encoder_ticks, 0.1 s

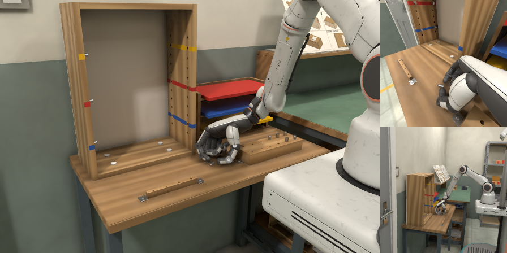R joints 22 55 99 50 64 -114, 577 8 3, -31 49 -81, 86 52 -1, 8, tips 24 46 155, 25 88 157, 9 62 105, -14 57 93, -30 56 84. Torso joints 515. Base. Camera -181 561 480, 80 -49 -35, -52 -85 0
2302,2673,3171,2622,2774,751,8,24,46,155,25,88,157,9,62,105,-14,57,93,-30,56,84,515,0,0,2048

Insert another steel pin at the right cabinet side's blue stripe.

2303,2677,3170,2628,2772,742,8,23,46,155,25,88,157,9,62,106,-14,57,93,-30,56,84,515,0,0,2048
